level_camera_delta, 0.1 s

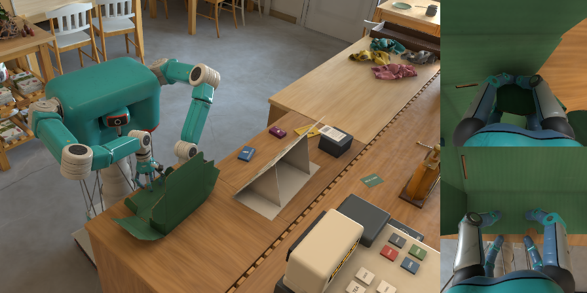R -220 1147 1153, 18 97 -14, -98 16 -15, 56, tips 0 -35 123, 34 0 123, 0 35 123, -34 0 123. L -40 1157 1112, 18 97 -14, 98 -16 14, 2, tips 0 7 122, 7 0 122, 0 -8 123, -7 0 122. Base. Camera 1973, 3 63 78, 100 -5 0

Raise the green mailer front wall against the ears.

R513503490500499499501t500500500i500500500m500500500r500500500 L501508500501500501498t500488493i482500489m500518488r518500489 B500500500
